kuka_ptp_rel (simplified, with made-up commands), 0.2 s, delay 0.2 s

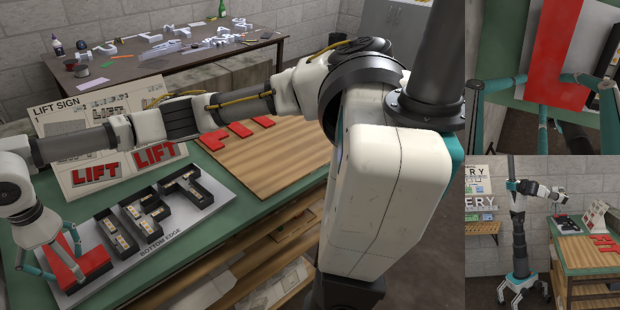R joints 68 6 -66 61 -122 99 8, 588 63 914, -1 -6 -100, -76 -65 5, 60, tips 0 -35 199, 32 19 199, -31 19 199. Torso joints 434. Base. Camera 98 352 1549, 23 -76 -60, -96 -27 -3

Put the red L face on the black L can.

PTP_REL {A1 -0.42, A2 0.48, A3 0.17, A4 0.47, A5 0.17, A6 -0.71, A7 -0.51}
GRIP(44.5)
